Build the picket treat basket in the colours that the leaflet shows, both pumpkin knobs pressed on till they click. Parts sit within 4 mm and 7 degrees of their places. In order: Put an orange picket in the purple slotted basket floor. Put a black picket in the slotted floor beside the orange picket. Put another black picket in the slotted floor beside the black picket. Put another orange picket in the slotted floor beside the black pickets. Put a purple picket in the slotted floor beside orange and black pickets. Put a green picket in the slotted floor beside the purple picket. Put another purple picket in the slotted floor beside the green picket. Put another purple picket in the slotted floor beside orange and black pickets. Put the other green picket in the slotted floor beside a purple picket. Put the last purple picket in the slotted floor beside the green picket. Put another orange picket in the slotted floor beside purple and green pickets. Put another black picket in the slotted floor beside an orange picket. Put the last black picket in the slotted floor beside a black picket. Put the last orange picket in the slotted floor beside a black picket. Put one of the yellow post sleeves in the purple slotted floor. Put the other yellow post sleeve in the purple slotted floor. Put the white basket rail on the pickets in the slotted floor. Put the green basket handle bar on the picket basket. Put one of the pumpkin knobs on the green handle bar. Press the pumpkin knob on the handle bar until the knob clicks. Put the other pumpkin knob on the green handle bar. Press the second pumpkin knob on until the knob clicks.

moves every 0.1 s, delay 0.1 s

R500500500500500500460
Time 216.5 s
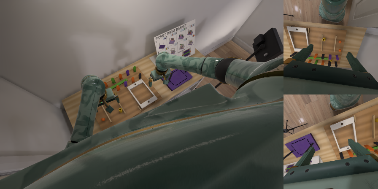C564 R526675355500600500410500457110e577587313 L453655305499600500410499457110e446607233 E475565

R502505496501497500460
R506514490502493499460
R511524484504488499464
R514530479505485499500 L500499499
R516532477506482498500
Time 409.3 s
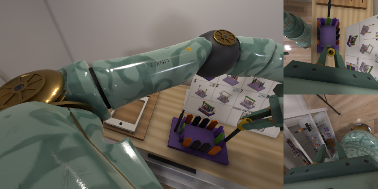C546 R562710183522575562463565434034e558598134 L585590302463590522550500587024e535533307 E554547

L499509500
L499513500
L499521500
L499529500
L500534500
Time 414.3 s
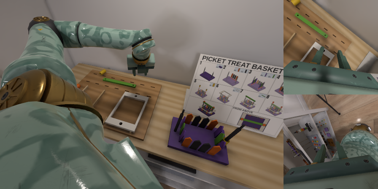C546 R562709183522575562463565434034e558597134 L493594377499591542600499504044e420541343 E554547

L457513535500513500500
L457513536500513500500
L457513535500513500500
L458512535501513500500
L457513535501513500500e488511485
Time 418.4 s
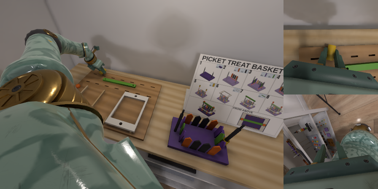C546 R562709183522575562463565434034e558598134 L432626426523591535583500445023e420544342 E554547

L499488483500514500500e479499486
L500496478500518500500e483497489
L500499478500519499500
L500500477500519499500
L500500477499519499500
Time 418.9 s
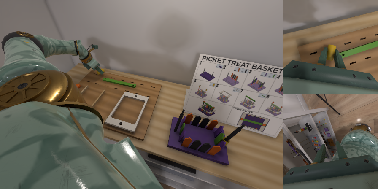C546 R562709183522575562463565434034e558597134 L432623416533590527563501423023e411543335 E554547

L499500477499518500500
L500500477500518500500
L499501477500519500500
L499500477499519499500
L500500477499518499500
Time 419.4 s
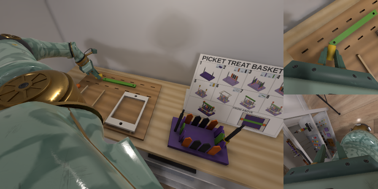C546 R562709183522575562463565434034e558598134 L432624404540591515534500406023e406543331 E554547

L499500477500518500500e491502492
L499500477500519500500
L499502478500518500500
L499509482499514500500
L499516488499510500500
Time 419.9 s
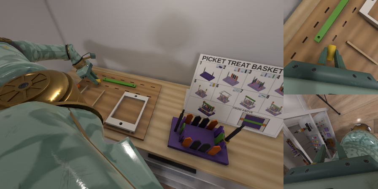C546 R562709183522575562463565434034e558598134 L431626393542591502503500400023e403543327 E554547

L500516494
L500512498500501500513
hold
L499501500500500500500
hold
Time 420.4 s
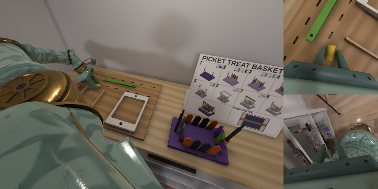C546 R562709183522575562463565434034e558598134 L431631391542591500499500400036e405544329 E554547

L500500500500500501500
L500499500500500504500
L500499500500500509500
L500498499500500514500
L499498499500500517500
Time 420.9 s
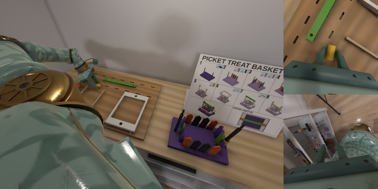C546 R562709183522575562463565434034e558598134 L431630391531595499499500400036e405542329 E554547

L499499500500500519500
L499499500501500519500
L499500500501501520500
L499500500500501520500
L499500500500500519500
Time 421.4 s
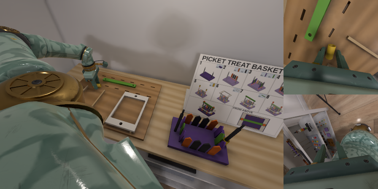C546 R562709183522575562463565434034e558598134 L431630391497600500498500400036e409538334 E554547

L499499501501500519500
L498499500501500519500
L499499500500500520500
L499499500500500520500
L500499501501500519500
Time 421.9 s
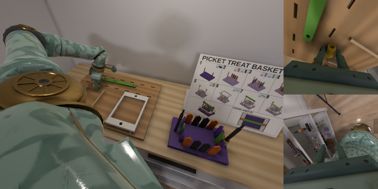C546 R562709183522575562463565434034e558598134 L430630391464593500499500400036e416540340 E554547

L499499500501500519500
L499499500500500518500
L500500500500500516500
L500500500500500513500
L499499499500500509500
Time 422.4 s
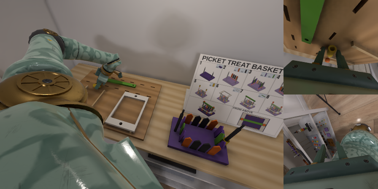C546 R562709183522575562463565434034e558598134 L430630391438578501499500400036e426545346 E554547

L499499499500500506500
hold
L500500500500500502500
hold
hold
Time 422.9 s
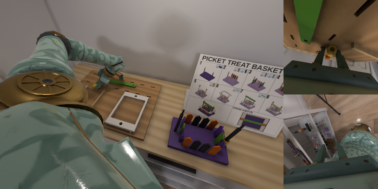C546 R562709183522575562463565434034e558598134 L430630391433574501499500400036e428546347 E554547

hold
hold
hold
L499500500
L498501500500500500464
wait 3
L500498499
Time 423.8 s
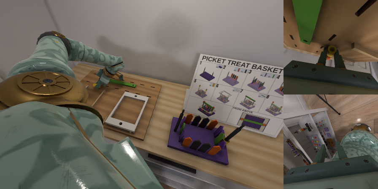C546 R562709183522575562463565434034e558598134 L429630391433574501499500400023e428546347 E554547

L500487499
L502473499500500499500
L510462493499500496500
L521459486498501492500
L533467478497503487500
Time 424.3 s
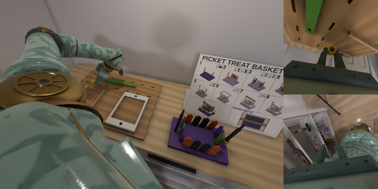C546 R562709183522575562463565434034e558598134 L434616388438578501498499400023e421541343 E554547

L541477472495503484500
L546483469495504482500
Re500500500 L547484468495504481500e490499492
L548484468495504480500e491501493
L548483468495503480500e494501495
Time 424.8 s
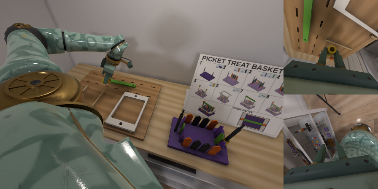C546 R562709183522575562463565434034e558598134 L457606373465594498489494401023e415539339 E554547

L548483467494504481500e495500497
L548483467494504481500e498500498
L548483467495504481500e499501500
L548483467495504480500e500501501
L548482467495504480500e502501502
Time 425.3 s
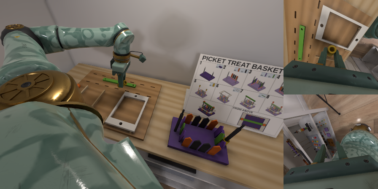C546 R562709183522575562463565434034e558597134 L481597356498600492479491403023e414539338 E554547

L548481468495504480500e504501503
L548481468495504480500e506500504
L548481467495504480500e507499506
L548482467495504480500e509499506
L548482467495504480500e511499508
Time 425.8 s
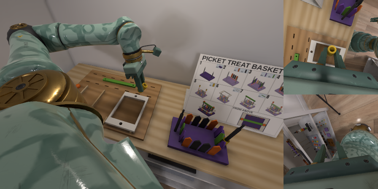C546 R562709183522575562463565434034e558598134 L506588340530594483469493405023e417539341 E554547

L548483467495504480500
L548486467495504480500
L547490467495504480500
L546493468495504481500
L539496472495504483500
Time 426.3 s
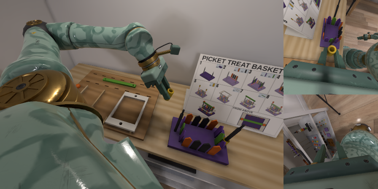C546 R562709183522575562463565434034e558597134 L530581323557577473460498408023e427538346 E554547

L531500478496503486500
L520504485497502491500e512499507
L511506491498501495500
L505506496
L502506499
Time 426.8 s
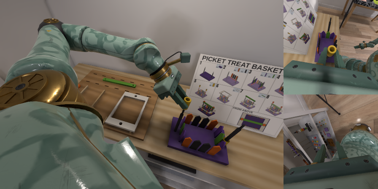C546 R562709183522575562463565434034e558597134 L540583316567567468457500410023e433539349 E554547

hold
hold
hold
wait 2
L499507499501499499500
L498514499501499498500
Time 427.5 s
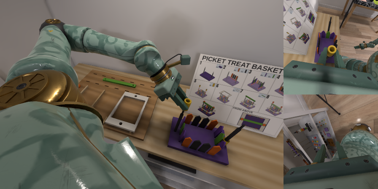C546 R562709183522575562463565434034e558598134 L540585316567567469458500409023e433539349 E554547

L498518499
L499517500
L500513500
L500509500
L500510500
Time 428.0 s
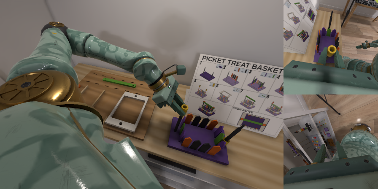C546 R562709183522575562463565434034e558597134 L539593316568566469458501409023e433541350 E554547

L500513500
L500520500
L500528499
L499534499
L499536500
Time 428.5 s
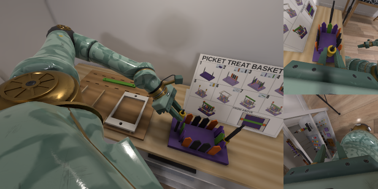C546 R562709183522575562463565434034e558597134 L540605316568566469458501409023e436544351 E554547

L499538500
L499537500
L499532500
L499526500e511508502
L500519500
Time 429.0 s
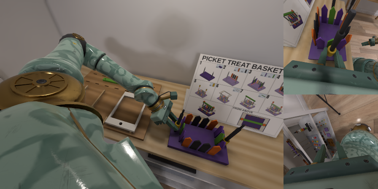C546 R562709183522575562463565434034e558597134 L539623316568566469458501409023e442550352 E554547

L500512500
L500505500
L499501500
hold
hold
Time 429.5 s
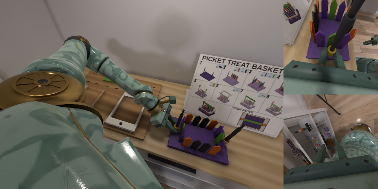C546 R562709183522575562463565434034e558597134 L539626316568566469458501409023e443551352 E554547

hold
hold
hold
hold
hold
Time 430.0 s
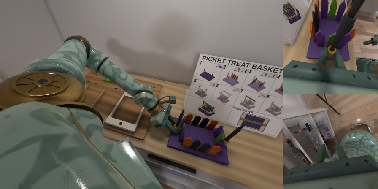C546 R562709183522575562463565434034e558597134 L539626316568566469458501409023e443551352 E554547

hold
hold
hold
L500500500500500500510
hold
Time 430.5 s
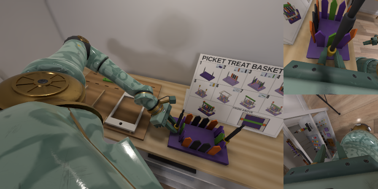C546 R562709183522575562463565434034e558597134 L539626316568566469458501409033e443551352 E554547

hold
hold
L498497500
L490490504
L480481509
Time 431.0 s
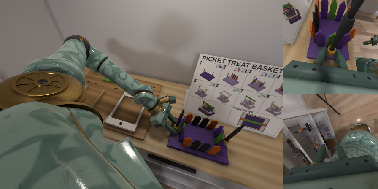C546 R562709183522575562463565434034e558597134 L538624317568567469458501409033e441550352 E554547

L471472512
L466468512500499501495
L465473512498496503500
L468481513497491506500
L475492513496487508500
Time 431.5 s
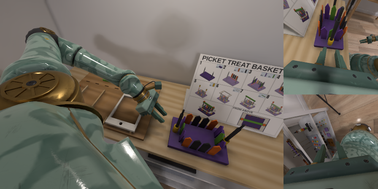C546 R562709183522575562463565434034e558597134 L521611323567569473464498407028e419542342 E554547

L479499513496485509500
L481503513496484510500
L481503513496484510500
L481503513496484510500
L481502513496484510500
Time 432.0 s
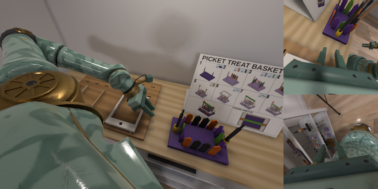C546 R562709183522575562463565434034e558597134 L511612330561578485493487401028e411540336 E554547

L481503513496484510500
L481502513496484510500
L480502512496484510500e492501492
L480502511496484510500e493503492
L480503510496484510500e494499494
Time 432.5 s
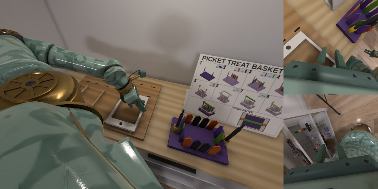C546 R562709183522575562463565434034e558598134 L501613337549587495525480405028e406540331 E554547

L480503510496484510500e497498496
L480502510497484510500e497499496
L479502509496484510500
L479502508496485510500
L479502509496485511500
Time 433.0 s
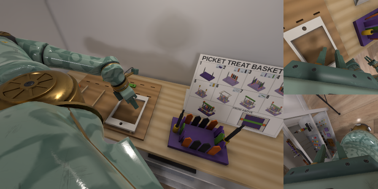C546 R562709183522575562463565434034e558598134 L490615342534594500554480418028e404539329 E554547

L480502509496484511500
L480502508496484510500
L480502508496484510500
L479502509496484510500
L479502509496484510500
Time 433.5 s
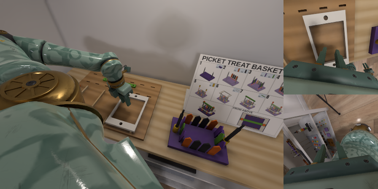C546 R562709183522575562463565434034e558598134 L479616346516599499578487439028e404538329 E554547

L480501509496484510500
L480501509496484510500
L481503508496485510500
L484507506497488508500
L488511505498491506500e504505504
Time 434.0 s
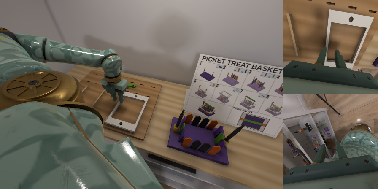C546 R562709183522575562463565434034e558598134 L469618350501600494593497463028e406538330 E554547

L493513503499495504500
L497511501500498502500
L499508500
L499505500
L500502500
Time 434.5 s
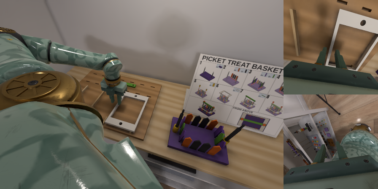C546 R562709183522575562463565434034e558597134 L467623351497600493595501468028e407539332 E554547

hold
hold
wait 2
L500506499
L500513499500500499500
L501516499
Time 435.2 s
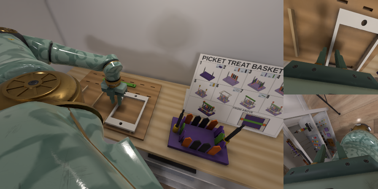C546 R562709183522575562463565434034e558597134 L467626351498600493595500468028e408539332 E554547

L500513500499500499500
L500508500
hold
hold
hold
L500499500501500500472
